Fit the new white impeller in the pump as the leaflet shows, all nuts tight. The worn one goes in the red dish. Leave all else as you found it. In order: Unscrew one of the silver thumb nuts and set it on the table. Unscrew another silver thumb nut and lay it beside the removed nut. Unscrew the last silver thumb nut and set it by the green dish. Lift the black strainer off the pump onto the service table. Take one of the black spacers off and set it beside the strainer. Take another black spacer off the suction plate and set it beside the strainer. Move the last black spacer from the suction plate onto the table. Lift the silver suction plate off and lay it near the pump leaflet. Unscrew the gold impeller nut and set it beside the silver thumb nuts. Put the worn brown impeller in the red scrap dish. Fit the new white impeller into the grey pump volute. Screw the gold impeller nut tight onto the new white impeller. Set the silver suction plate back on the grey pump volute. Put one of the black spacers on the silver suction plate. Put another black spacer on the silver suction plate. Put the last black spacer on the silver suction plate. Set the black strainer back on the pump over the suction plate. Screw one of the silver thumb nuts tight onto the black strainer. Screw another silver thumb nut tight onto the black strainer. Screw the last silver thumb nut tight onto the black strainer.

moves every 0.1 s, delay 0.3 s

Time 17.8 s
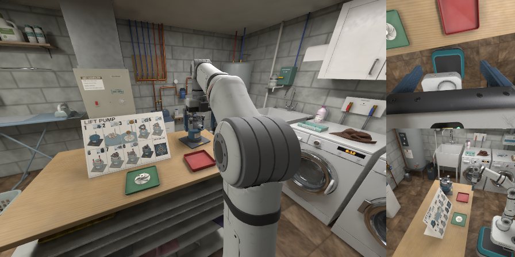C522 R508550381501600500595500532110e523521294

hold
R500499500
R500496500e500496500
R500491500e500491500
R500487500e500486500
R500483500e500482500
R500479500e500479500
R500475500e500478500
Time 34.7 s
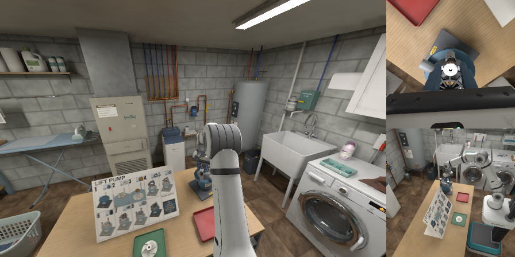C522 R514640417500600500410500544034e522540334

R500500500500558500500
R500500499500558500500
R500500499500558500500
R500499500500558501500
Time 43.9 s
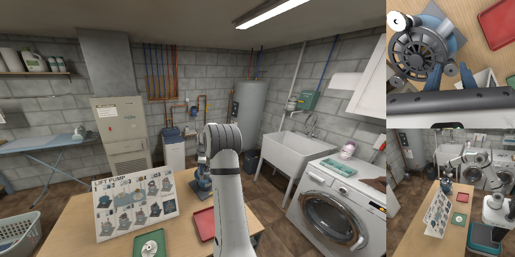C522 R514640417500600500478500402034e522540334

R500500500500554500466
R500499500500535500500
R500499500500514500500
hold
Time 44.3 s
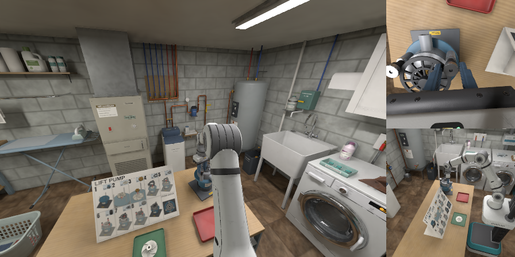C522 R514640417500600500413500450034e522540334

R500499500500496500500
R500498500500477500500
R500497500500456500500
R500496500500444500500
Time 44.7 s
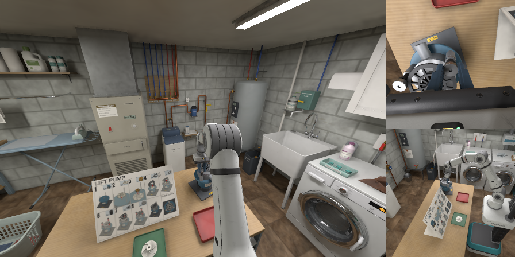C522 R514640417500600500405500470025e522540334

R500495500500442500500
R500495500501442500500
R500495500501442501500
R500495500500442500500
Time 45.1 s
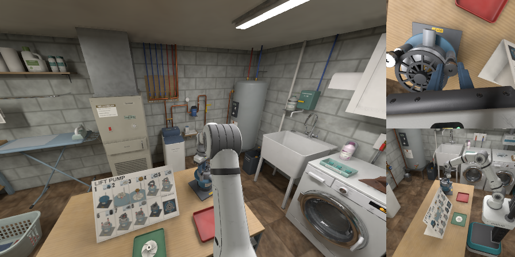C522 R514640417500600500441500420025e522540334

R500495500500442500500
R500495500500442500500
R500495500501442500500
R500495500501442500500
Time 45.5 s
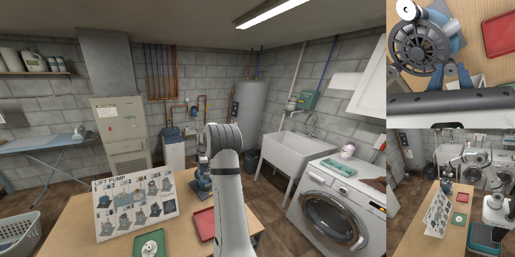C522 R514640417500600500519500402025e522540334

R500495500500441500500
R500495500500442500500
R500495500500442500500
R500495500501442500500
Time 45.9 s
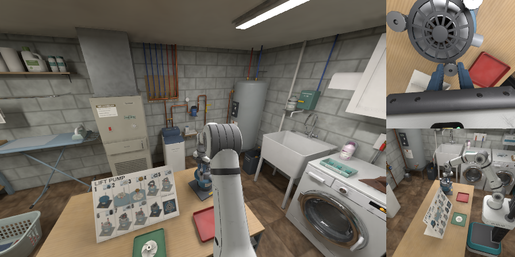C522 R514640417500600500586500448025e522539333

R500495500501442500500
R500495500501442500500
R500495500500442500500
R500495500500442500500
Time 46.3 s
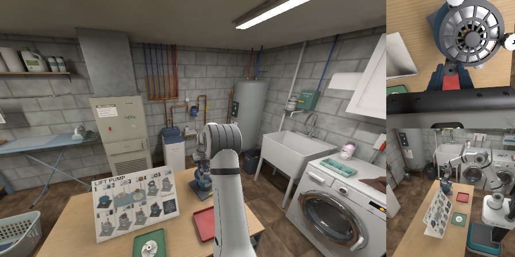C522 R514640417500600500596500529025e522540334

R500495500501442500500
R501495500501442500500
R501495500501442500500
R501496500501441500500
